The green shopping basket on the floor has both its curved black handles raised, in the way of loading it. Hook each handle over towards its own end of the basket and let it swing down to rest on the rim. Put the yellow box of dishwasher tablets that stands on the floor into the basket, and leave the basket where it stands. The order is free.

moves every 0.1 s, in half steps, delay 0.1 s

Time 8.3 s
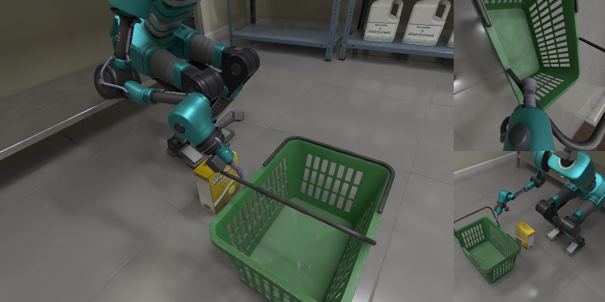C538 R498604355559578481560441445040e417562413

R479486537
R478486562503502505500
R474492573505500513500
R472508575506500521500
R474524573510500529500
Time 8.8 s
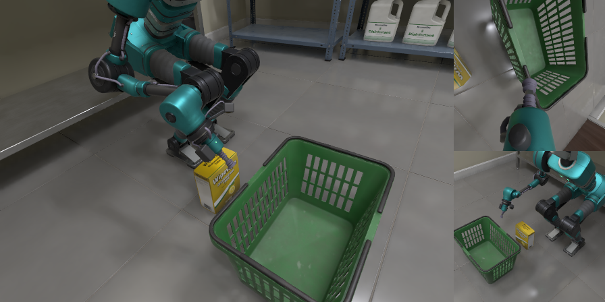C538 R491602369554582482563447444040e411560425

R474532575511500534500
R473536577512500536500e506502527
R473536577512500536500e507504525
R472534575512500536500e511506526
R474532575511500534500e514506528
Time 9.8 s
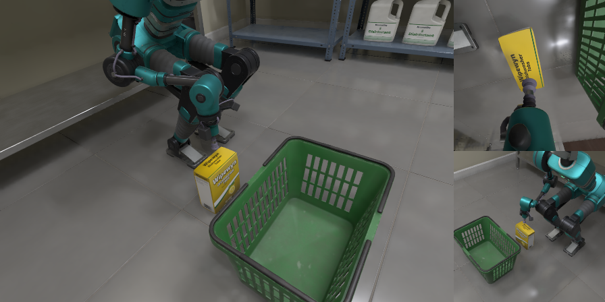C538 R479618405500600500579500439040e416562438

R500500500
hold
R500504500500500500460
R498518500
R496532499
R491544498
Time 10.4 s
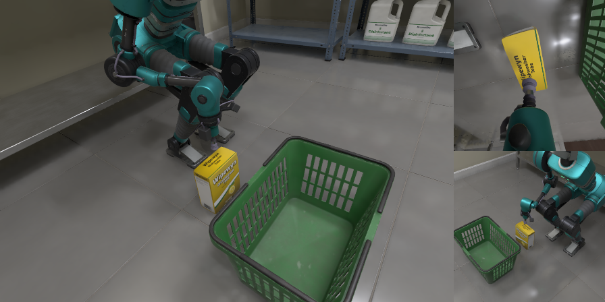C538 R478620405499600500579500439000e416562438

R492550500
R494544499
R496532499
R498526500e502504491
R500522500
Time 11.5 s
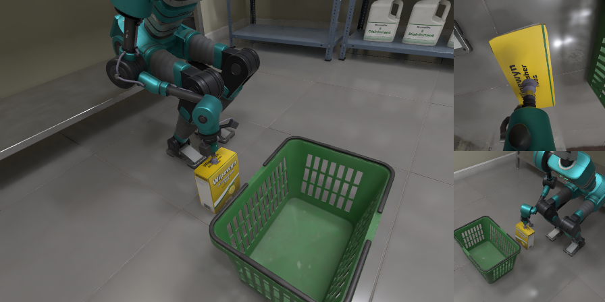C538 R476633405499600500579500439000e417563437

R502426487
R500406478
R501404463e489496476
R500408449e496502460
R499412437
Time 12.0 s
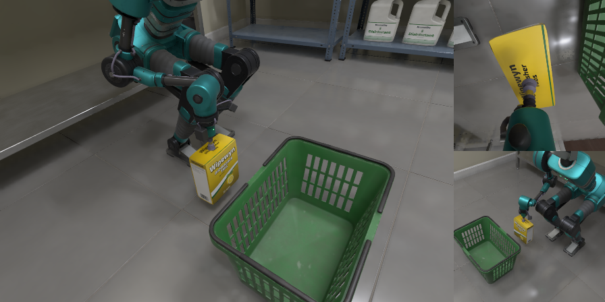C538 R476611399499600500579500439000e415561433

R498414431
R500414429
R500414429
R500416429e503490405
R500416429e471456367
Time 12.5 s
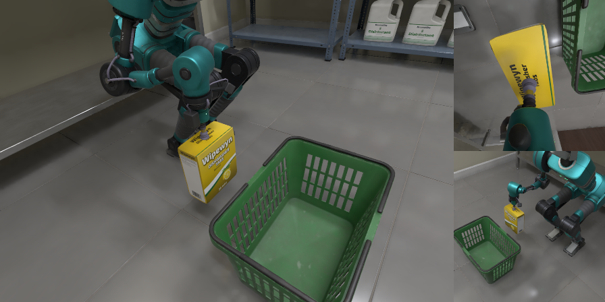C538 R476588380500600500579500439000e418563415

R498416431e464436364
R499420435e474432385
R500434449e485444417
R499452464e492460449
R500474480e497480474
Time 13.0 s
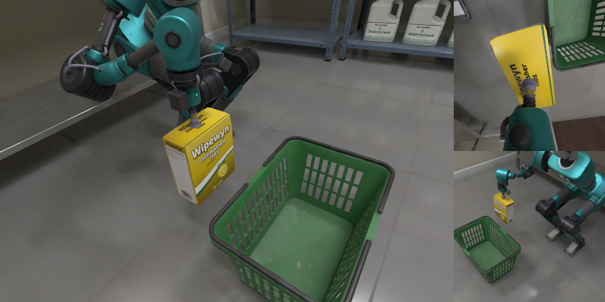C538 R476569363500600500579500439000e413548388

hold
hold
hold
R522496498e509486476
R550494494500498500500e524470446
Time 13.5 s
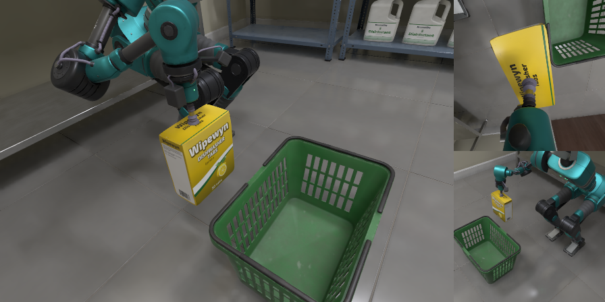C538 R478567362499600500579500439000e413546385

R573492489e542460426
R589494486500496498500e562460422
R597494484e578470433
R601492484500498498500e589480447
R603492485502496498500e596484458
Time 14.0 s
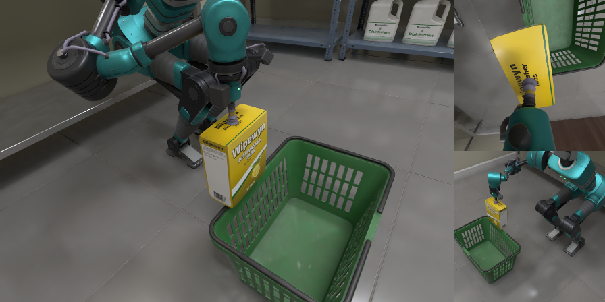C538 R502567358499600500581501441000e432538367

R601496486e593482467
R597510486500498498500e589484478
R591528486498498498500e585500495
R571554490500496498500e566520511
R550576494e545528519
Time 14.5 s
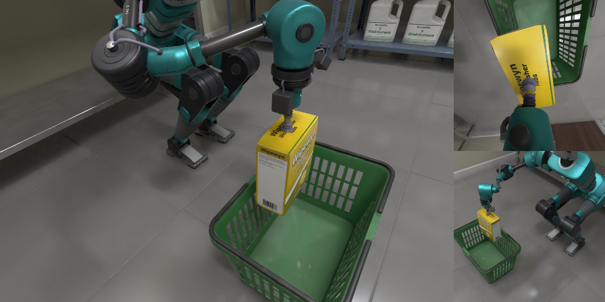C538 R526574354499600500582501443000e455537363

R526588497e525528521
R510594500
R502598500
R502600500
R500598502
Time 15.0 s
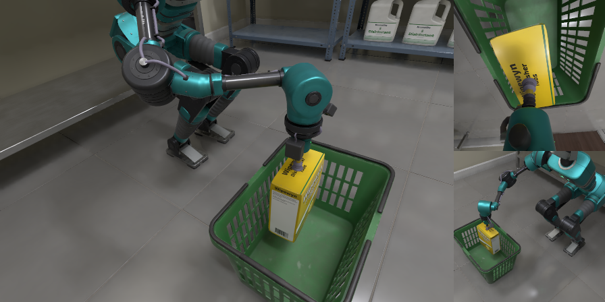C538 R530602353499600500582501443000e460546370

R500596502
R500590500
R500582502
R500562502
R500542502
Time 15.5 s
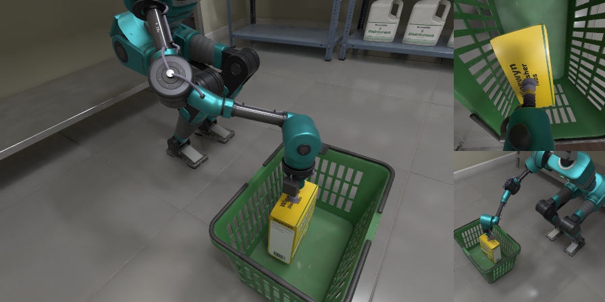C538 R529626353499600500582501443000e467553379

R500530500
R502526500
R502514500
hold
hold
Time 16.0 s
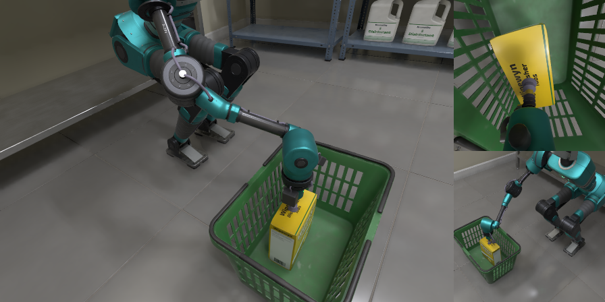C538 R530631353500600500582500443000e471554381

R498506502500500500530
hold
hold
hold
hold
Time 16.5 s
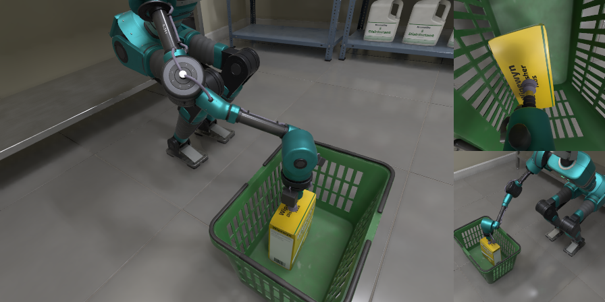C538 R529632353500600500582500443040e471554381

hold
R500498500
R500482500
R500460500
R496438501e465486470
R493422504e458480464
R487414509
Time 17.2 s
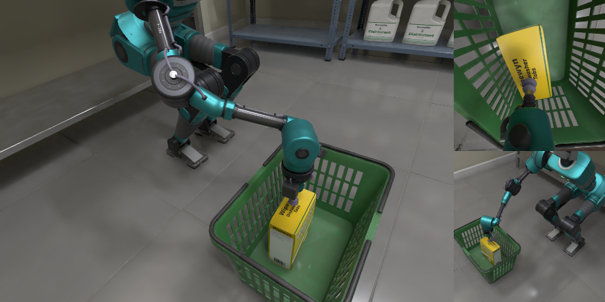C538 R529621354500600499582500443040e463551376

R482412514
R480416514
R482424512
R486440509
R489458506
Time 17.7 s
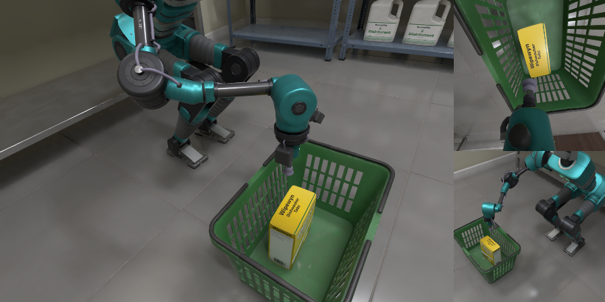C538 R524599357500600499582499443040e453546370

R493480504500500502500
R498494502
hold
hold
hold
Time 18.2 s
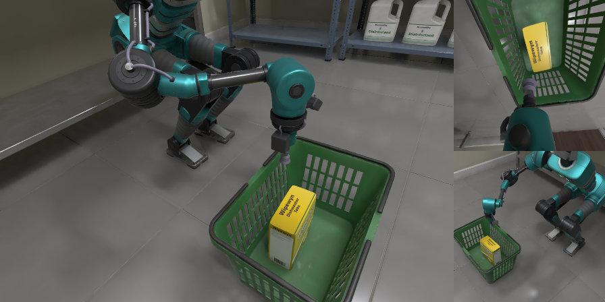C538 R523594358500600500582500443040e452546369

hold
hold
hold
hold
hold
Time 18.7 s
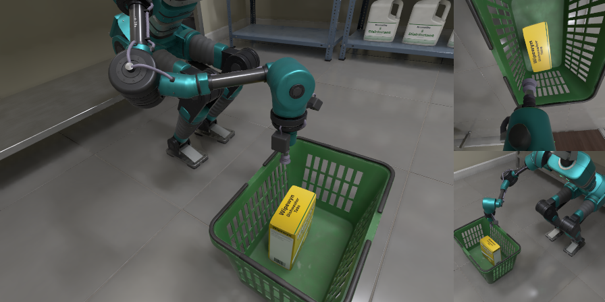C538 R523594358500600500582500443040e452546369

done
